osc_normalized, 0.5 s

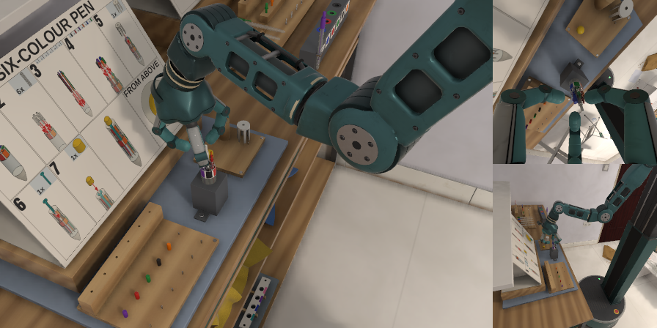R 497 -86 147, -17 -4 -99, -97 -20 17, 34, tips 0 -25 137, 22 12 137, -22 13 136. Base. Camera 146 419 760, 32 -61 -73, -89 -46 0

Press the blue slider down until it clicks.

[-0.109, -0.015, 0.027, 0.027, -0.163, -0.069, 0.54, 0.000, 0.000, 0.000, 0.000, 0.000, 0.000, 0.000, 0.000, 0.000, 0.000, 0.000, 0.000]
